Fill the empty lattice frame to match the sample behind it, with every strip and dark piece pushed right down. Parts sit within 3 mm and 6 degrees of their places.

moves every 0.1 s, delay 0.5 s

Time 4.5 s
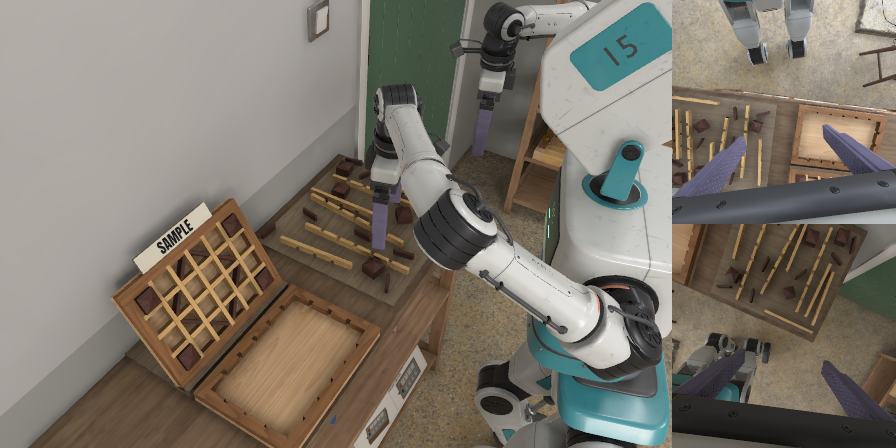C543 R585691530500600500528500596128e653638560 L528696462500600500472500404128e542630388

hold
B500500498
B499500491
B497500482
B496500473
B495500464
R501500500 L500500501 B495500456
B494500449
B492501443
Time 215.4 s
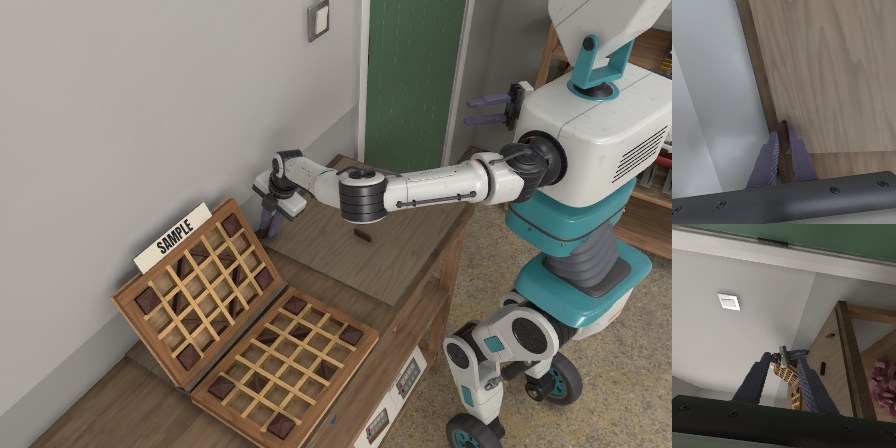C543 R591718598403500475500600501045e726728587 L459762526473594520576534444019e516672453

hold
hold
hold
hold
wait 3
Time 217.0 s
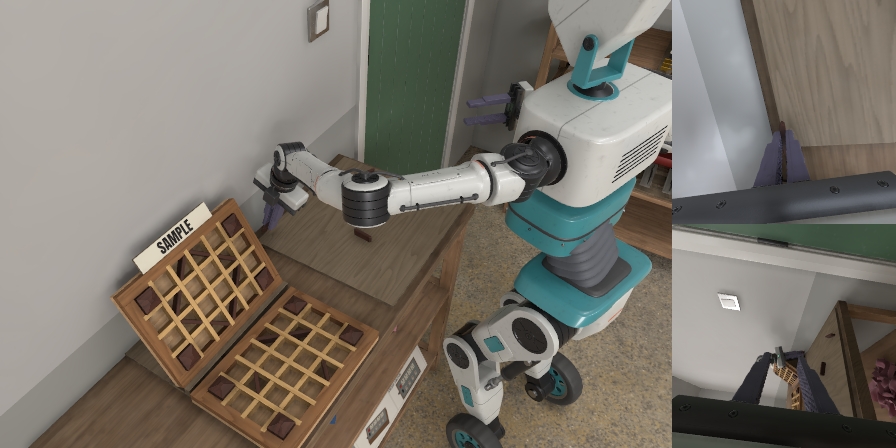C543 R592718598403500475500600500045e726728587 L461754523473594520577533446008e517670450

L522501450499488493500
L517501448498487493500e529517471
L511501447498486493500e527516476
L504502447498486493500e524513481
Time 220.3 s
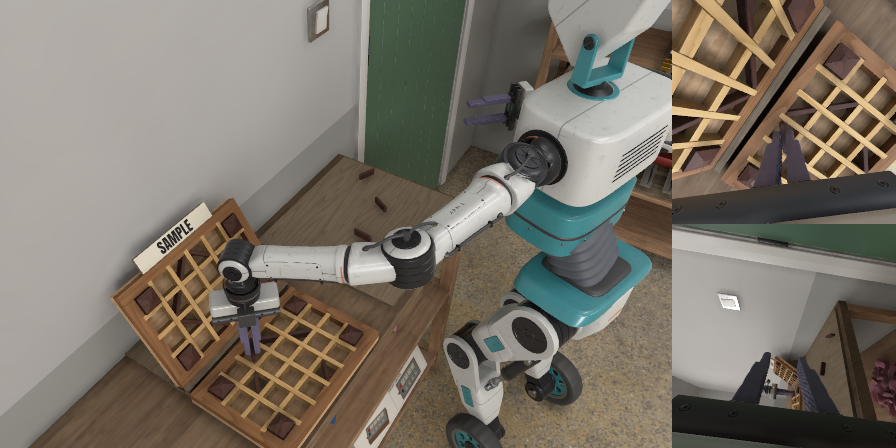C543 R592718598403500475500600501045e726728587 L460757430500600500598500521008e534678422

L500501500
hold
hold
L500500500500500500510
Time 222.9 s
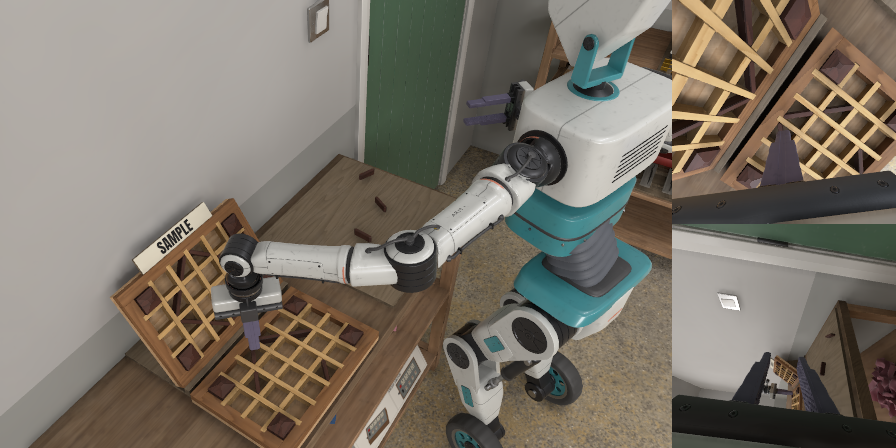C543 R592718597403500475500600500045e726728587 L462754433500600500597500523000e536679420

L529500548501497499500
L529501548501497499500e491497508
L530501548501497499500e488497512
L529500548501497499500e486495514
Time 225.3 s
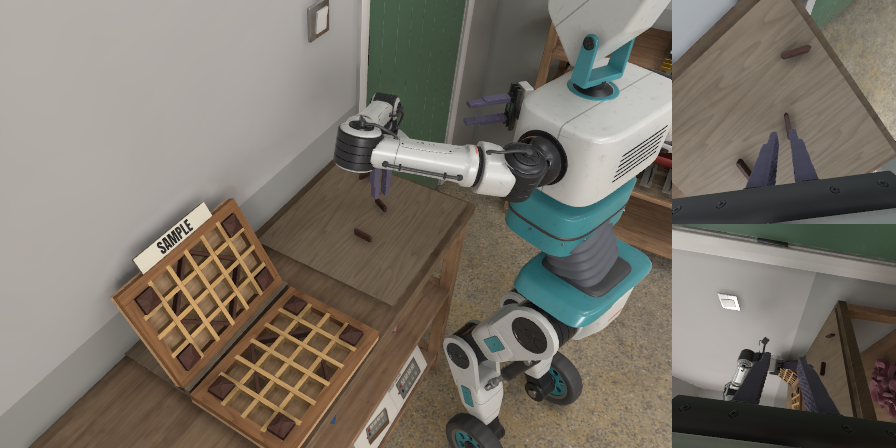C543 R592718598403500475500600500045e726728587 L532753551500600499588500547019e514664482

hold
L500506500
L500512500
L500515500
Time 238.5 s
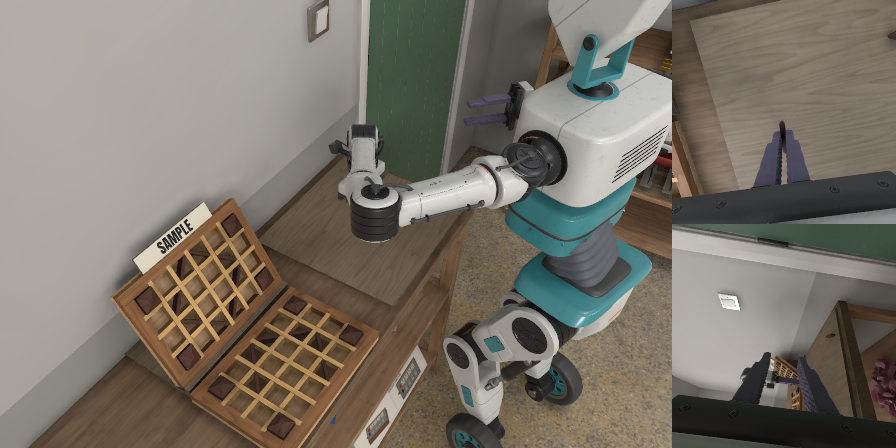C543 R592718598403500475500600501045e726728587 L518749513501600501555499583008e522671439

L487500450499489500500e533517477
L487500450499489500500e531514481
L486500451499489501500e528510485
L487501451499489500500e526508487
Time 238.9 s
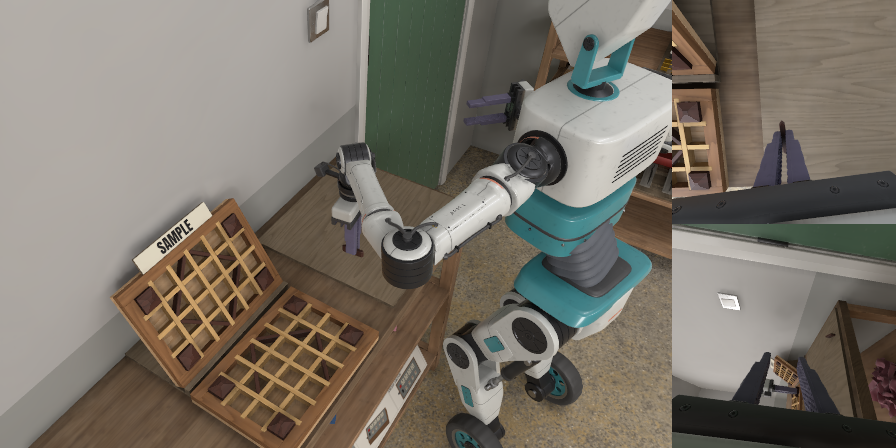C543 R592718597403500475500600501045e726728587 L512748492501600501541499591008e536679420

L487500451499489500500e523507490
L487500451499489500500e520505492
L486500451499489500500e515502494
L486500450499489500500e514495493
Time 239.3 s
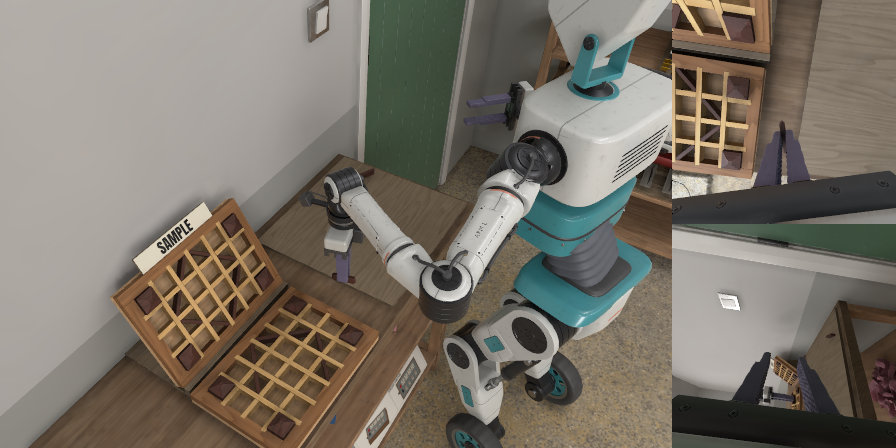C543 R592718598403500475500600501045e726728587 L507748470501600501525499597008e551687409

L487500451499489501500e512489493
L487500451499489501500e509491495
L487501452499490500500e504497498
L488503456499491500500e500499500
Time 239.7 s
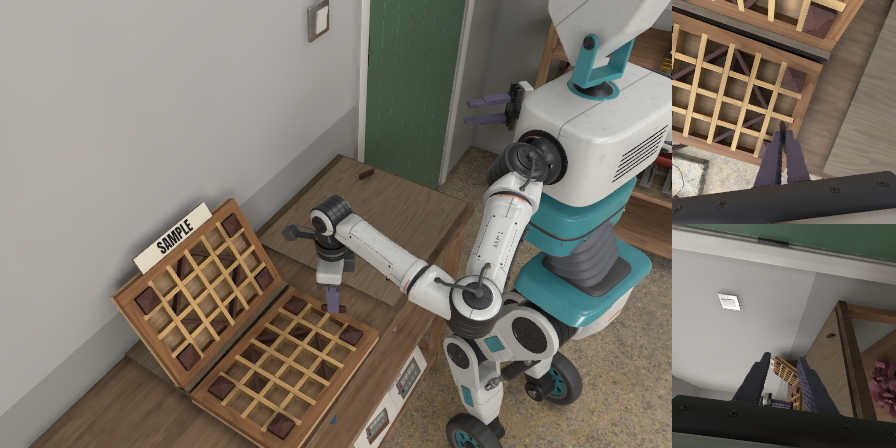C543 R592718598403500475500600501045e726728587 L501748448501600501508499600008e561690405

L490506463499492501500e499499500
L492508476499494501500e500499500
L496510487499497500500e498502501
L498506495499499500500
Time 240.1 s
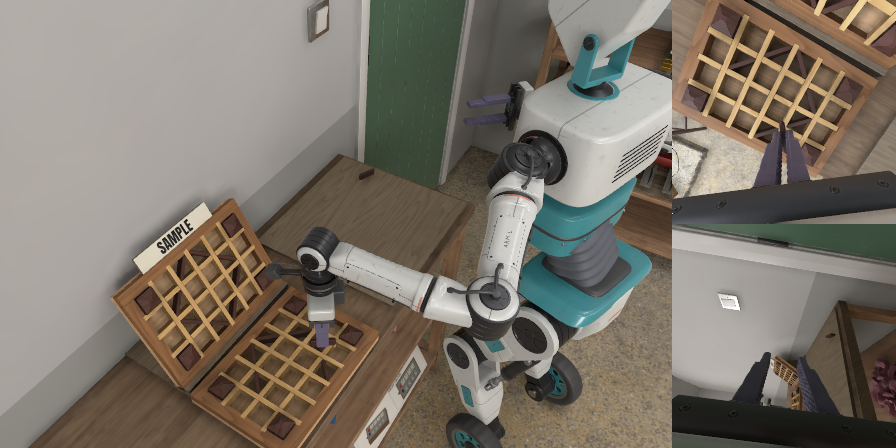C543 R592718598403500475500600501045e726728587 L496748427501600501491499600008e566687402

hold
hold
L500501500
L500503500
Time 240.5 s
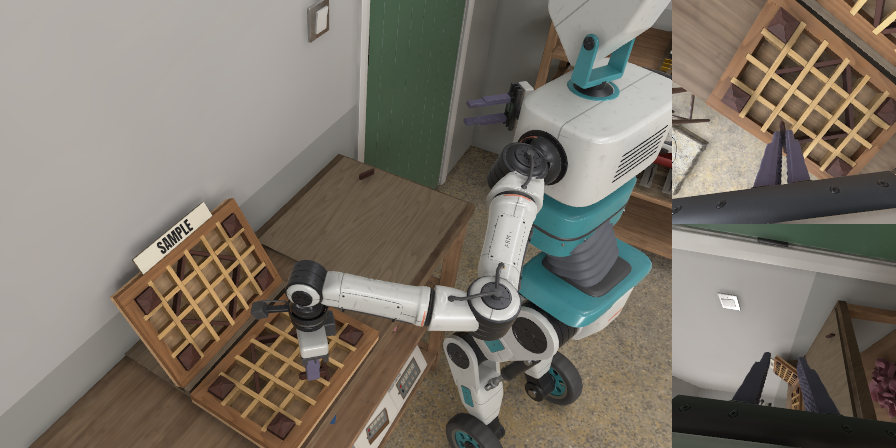C543 R592718597403500475500600500045e726728587 L492750411501600501479499598008e566687402

L500505501
L500505501
L500505500
L500506500
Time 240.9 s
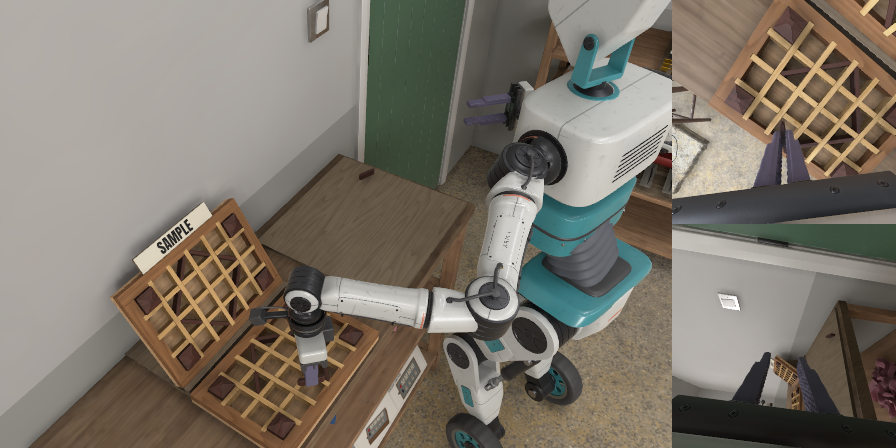C543 R592718598403500475500600501045e726728587 L491752409501600500478500598008e566688403

L500505500
L500504500
L500505500
L500506500
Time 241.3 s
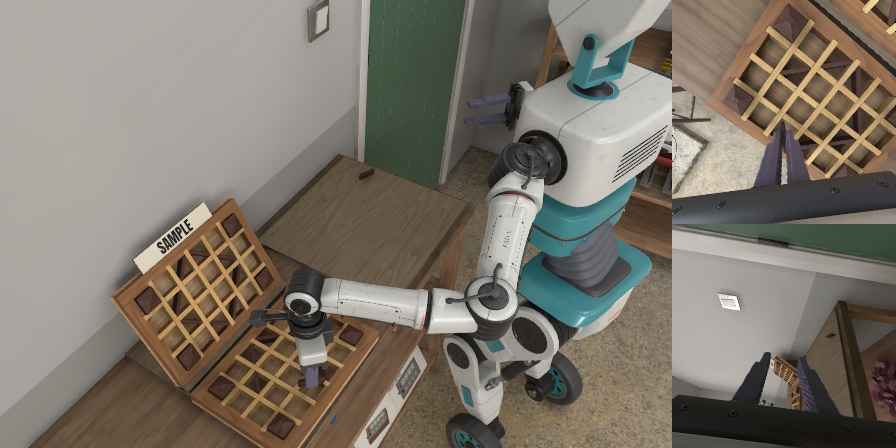C543 R592718598403500475500600501045e726728587 L491753410501600500478500598008e566688403

L500505500
L500505500
L501505500
L500504500
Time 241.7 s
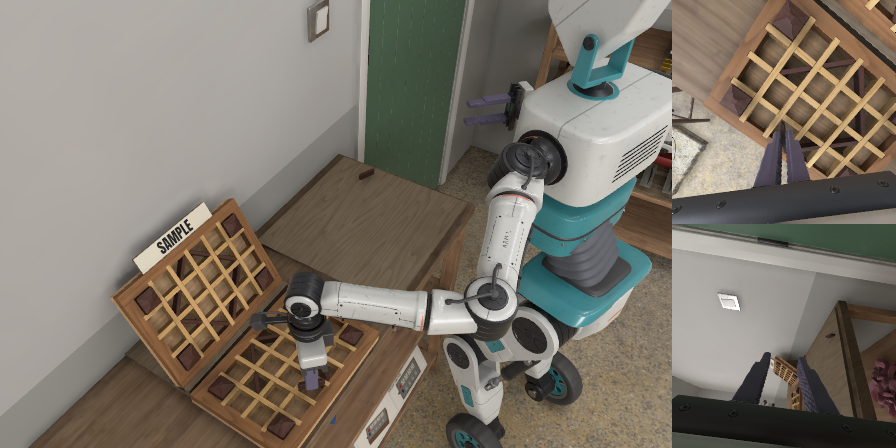C543 R592718598403500475500600501045e726728587 L491756410501600500478500598008e566688403

L500503500
hold
hold
L500499500500500500510
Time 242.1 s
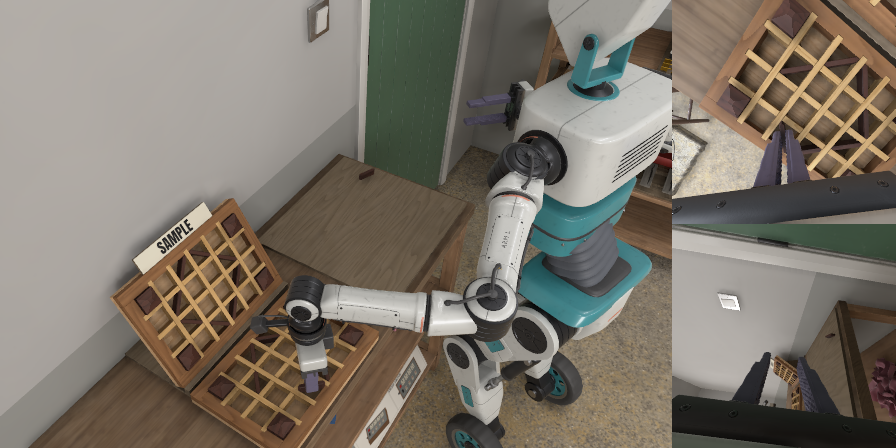C543 R592718598403500475500600501045e726728587 L491758410501600500478500598008e566688403

hold
hold
hold
hold
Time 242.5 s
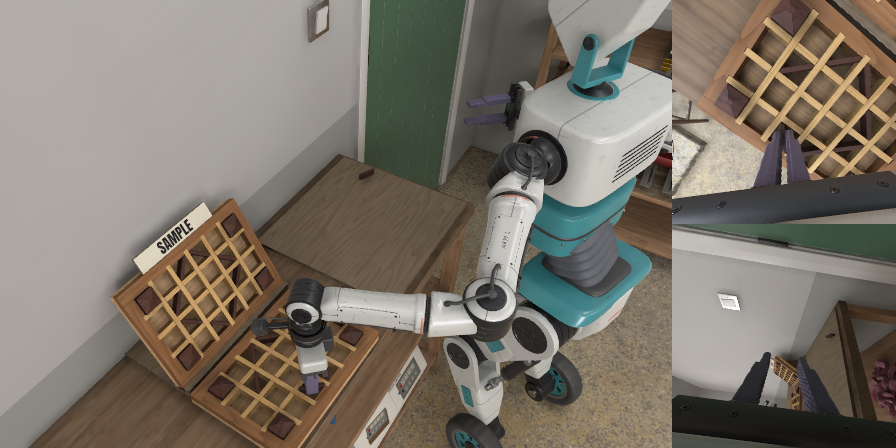C543 R592718598403500475500600501045e726728587 L491759410501600500478500598008e566689403

hold
L500500500500500500482
L500498500
L500495500
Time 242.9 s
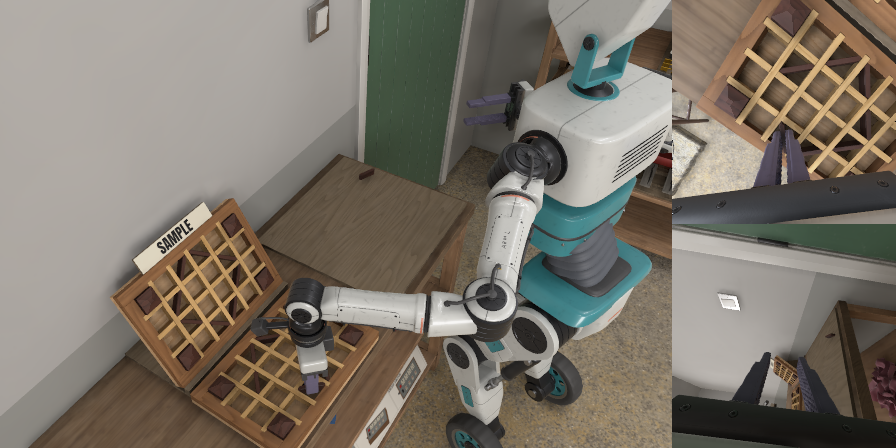C543 R592718598403500475500600501045e726728587 L491759410501600500478500598014e566689403

hold
L500501500
L500505500
L500507500
L500505500
hold
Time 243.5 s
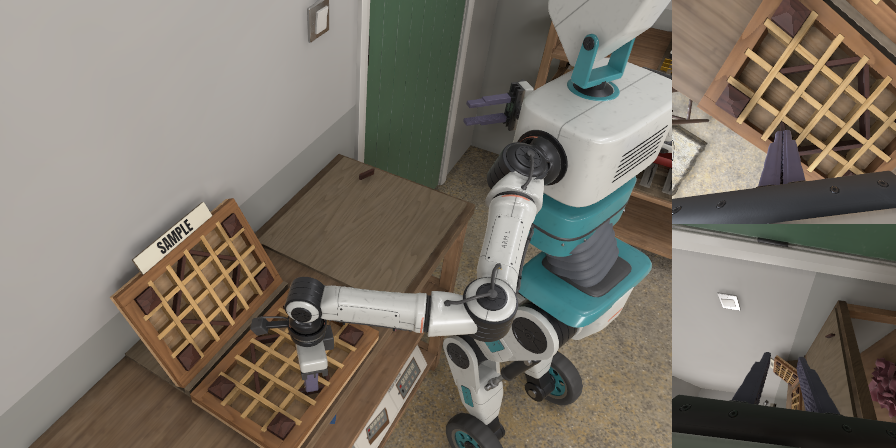C543 R592718598403500475500600501045e726728587 L491758410501600500478500598000e566688403

hold
L500492501e501502500
L501482505e500501500
L504479519500498500500
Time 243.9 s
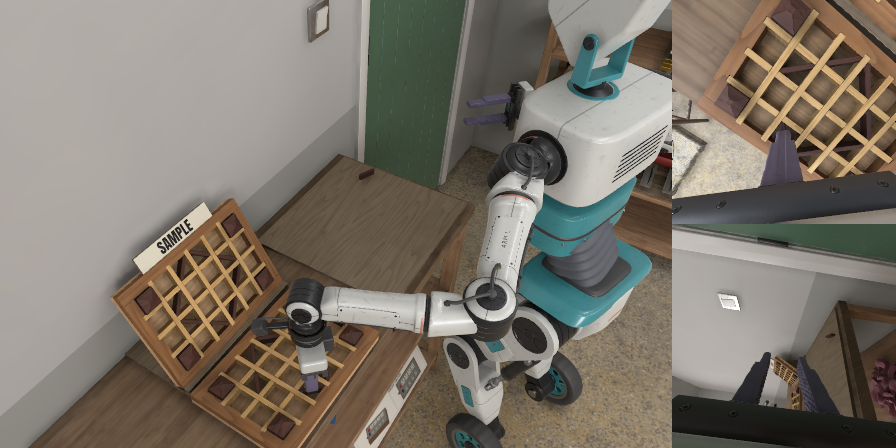C543 R592718598403500475500600501045e726728587 L491760410501600500478500598000e566688403

L507482535500497500519
L509489546500497500500
L511496552500497500500e493502503
L511500554500497499500e490502504
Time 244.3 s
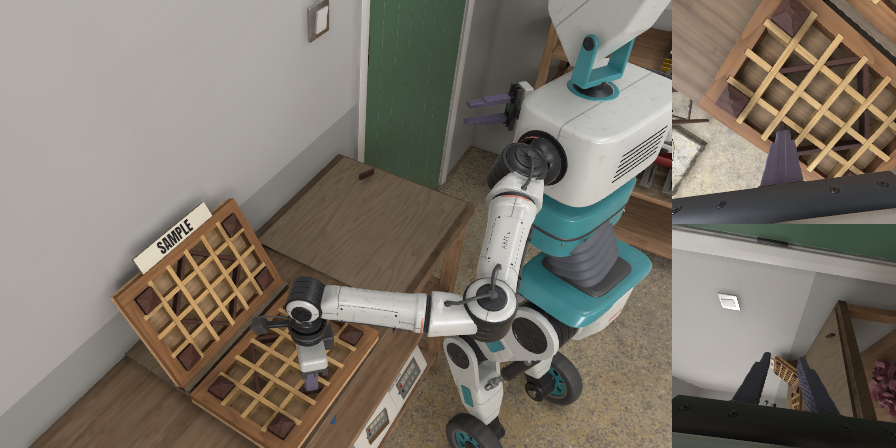C543 R591718597403500475500600500045e726728587 L491757410501600500478500598000e566689403

L510500555501497500500e486501506
L511500555501497500500e483499507
L511500555501496500500e479497509
L511500555501496499500e474495512
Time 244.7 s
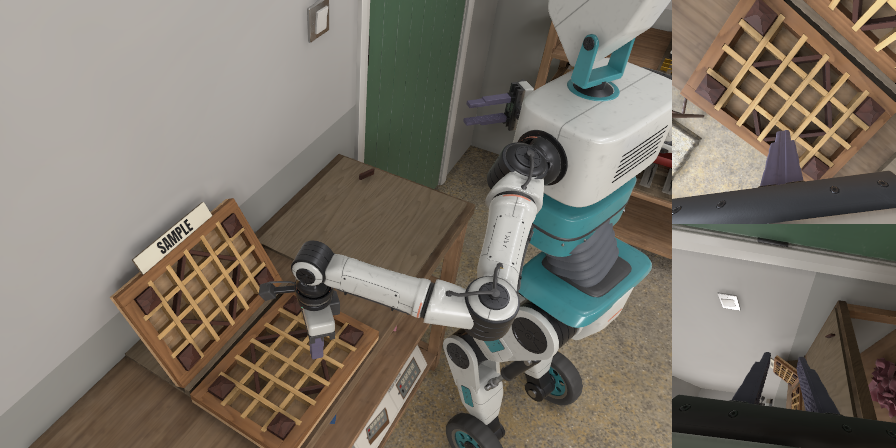C543 R592718598403500475500600501045e726728587 L494751426500600500474500597000e566688403

L511500555501497499500e471493515
L511500554501497500500e470491517
L511499554501496500500e467488522
L511500554501496500500e466486525
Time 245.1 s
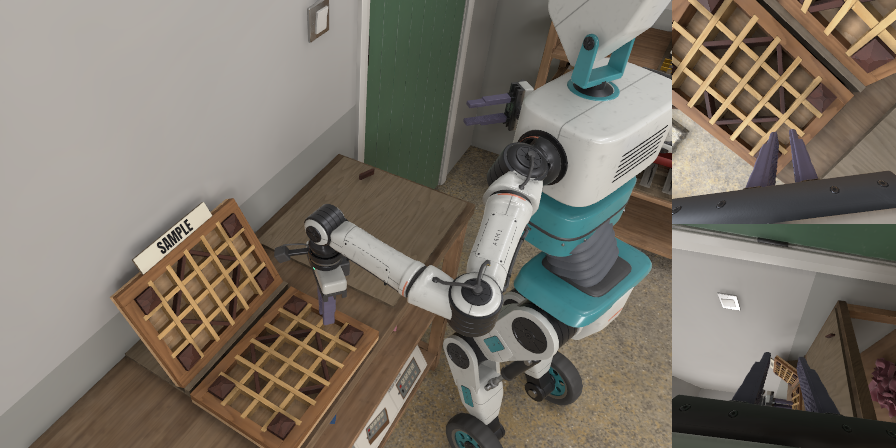C543 R592718597403500475500600500045e726728587 L499751450500600499470501595019e560688405

L510500555501497500500
L511500554501497499500
L511500554501497500500
L511500554501496500500
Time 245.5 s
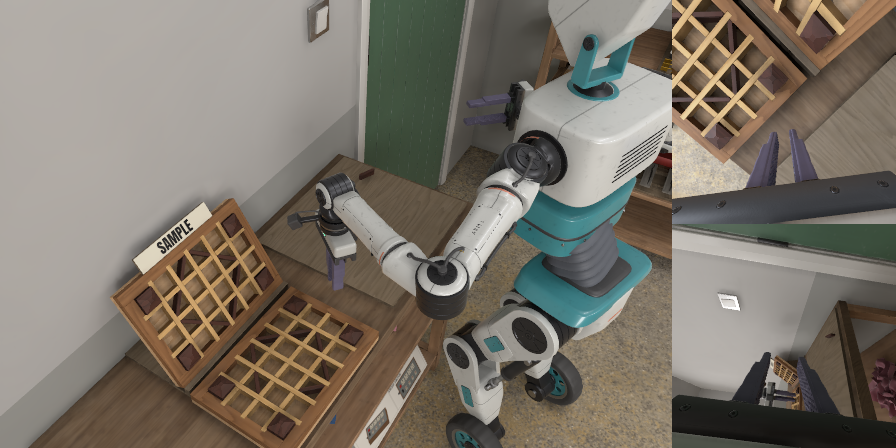C543 R592718598403500475500600501045e726728587 L503751474500600500465500594019e548685411

L511500554501496500500
L510499554501497500500e477481551
L511500554500497500500
L510499555501496500500
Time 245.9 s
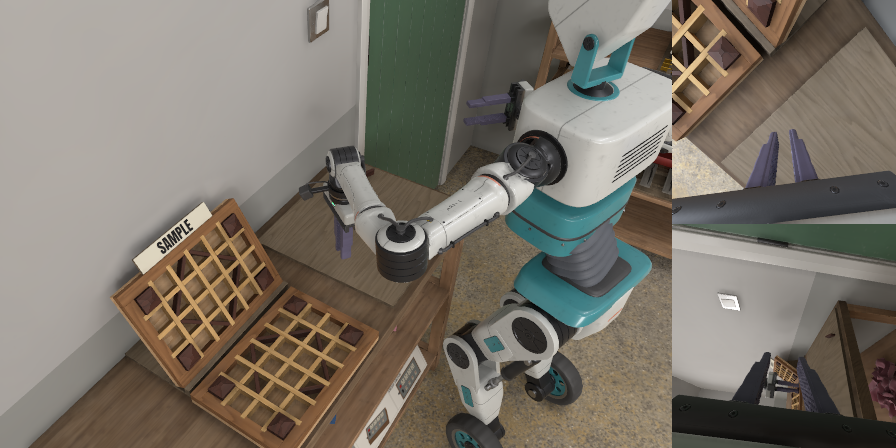C543 R591718598403500475500600501045e726728587 L508751498500600500460500592019e531677424

L511500555501497500500
L511500554501497500500
L511500554501497500500
L511499555501496500500
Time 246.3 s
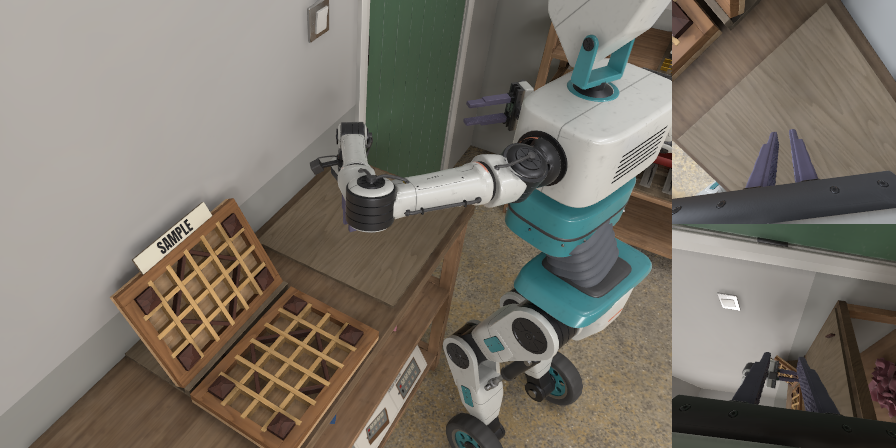C543 R591718597403500475500600500045e726728587 L512751522500600500455500589019e519669446

L511499555501496500500
L511500554501497500500
L510501553501497500500
L509502548501497500500
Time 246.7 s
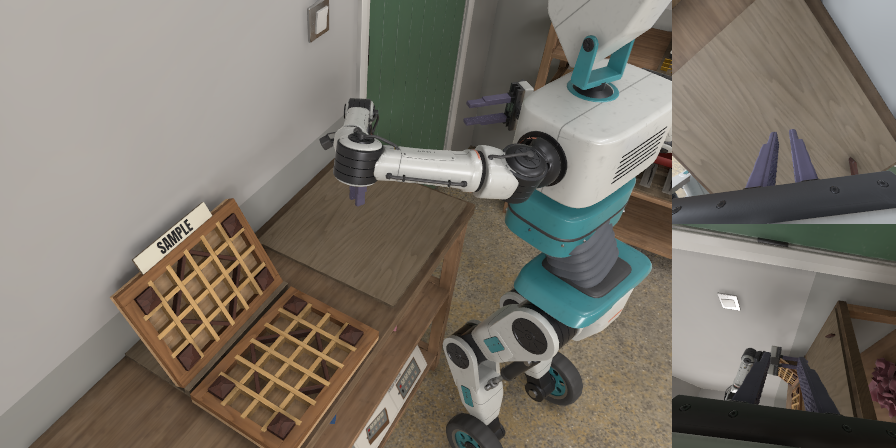C543 R591718598403500475500600501045e726728588 L517751546500600499450501587019e514664471

L508504541501498501500e516503537
L504507527501499501500
L501509515
L500507506501499500500
